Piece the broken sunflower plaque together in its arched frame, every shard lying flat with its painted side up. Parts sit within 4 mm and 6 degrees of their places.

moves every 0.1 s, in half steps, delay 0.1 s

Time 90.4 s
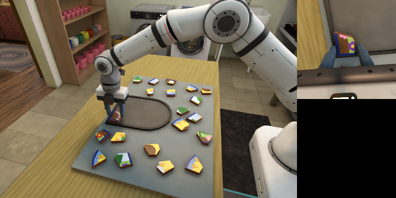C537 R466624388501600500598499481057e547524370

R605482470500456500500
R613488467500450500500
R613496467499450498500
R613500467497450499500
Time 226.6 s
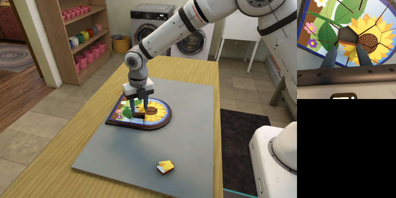C537 R488624392500600500593500537044e561512371

R499506498
hold
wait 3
R500504504
hold
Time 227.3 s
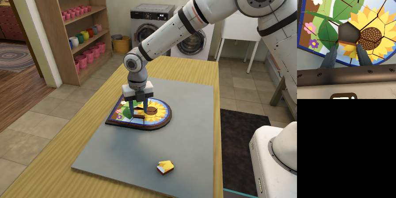C537 R487624391500600500595500530044e560512370

hold
hold
hold
R500504500
R500506500
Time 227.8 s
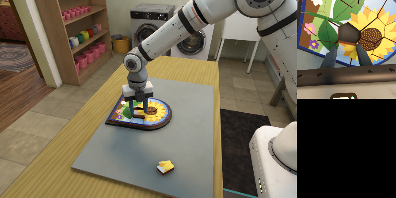C537 R487625391500600500595500530044e560512370

R501508502
R499510503
R501512502499502498500
R500512500
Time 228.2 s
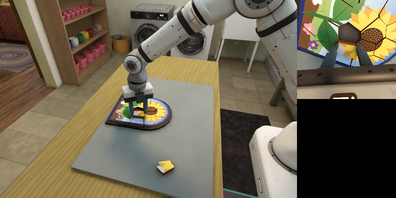C537 R487626391500600500596500530044e559513371

R500510500500500500500
R500508500
R503506501
hold
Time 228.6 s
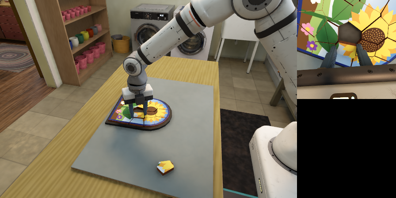C537 R487628390500600500596500530044e559513371

hold
hold
R499502503500500500510
R499502503500500500505
hold
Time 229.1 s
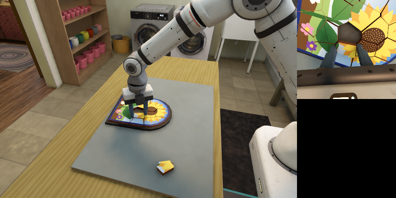C537 R487628390500600500596500530054e558513371

hold
R501502502
R501498502
R505490496
R508480485500502500500
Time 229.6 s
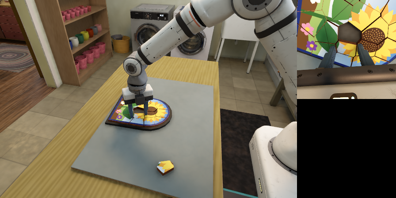C537 R487627390500600500596500530049e559513370

R516476464500504500512
R526478437500508500500
R535484415500510500500
R543490403500510500500
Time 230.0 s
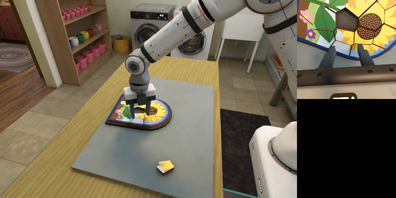C537 R490623382500600500596500526052e563509366

R545496397499512498500
R544502395497512499500
R544508395497512499500
R545514397500512500500
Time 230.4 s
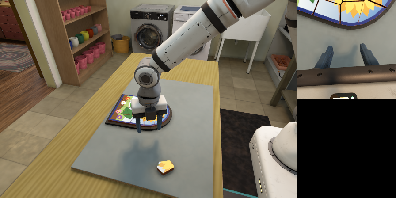C537 R501621358501600500599499517061e572501353

R542518401500510500500
R538522407498510501500
R531524426497508499500
R522520452497506499500
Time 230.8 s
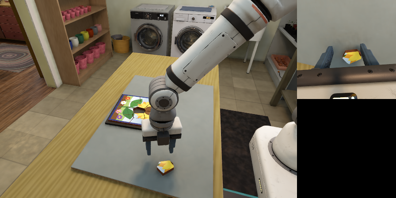C537 R508624339500600501599500510061e575499346

R509514478
R504508494
hold
hold
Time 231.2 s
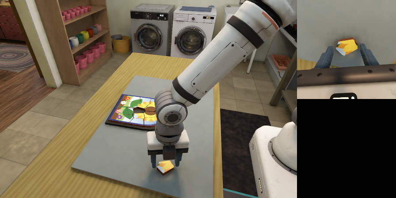C537 R511627332501600500600499508061e575499343

hold
R500512504
R500522504
R500520504
hold
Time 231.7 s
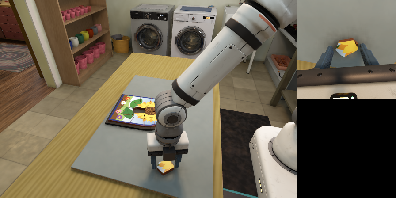C537 R511630332501600500600499507061e573500343

hold
R501502502500500500488
hold
hold
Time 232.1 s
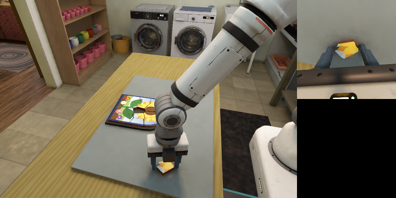C537 R511630332501600500600499507059e573500343

R500502504
R500500504
R500492504
R502484504500500500496
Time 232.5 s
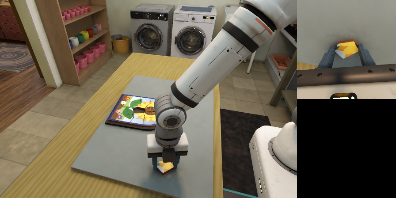C537 R511630332501600500600499507052e573500343

R500476509
R495472518500504500500
R482474551500512500500
R473480583500520500500
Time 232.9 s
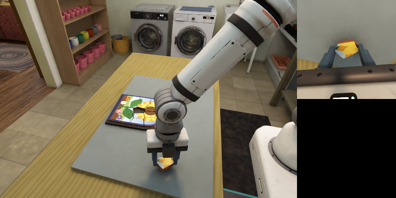C537 R511625334500600500600500506052e576499344

R464488603499524498500
R463492606500524500500
R463496606500524500500
R465500605500524500500
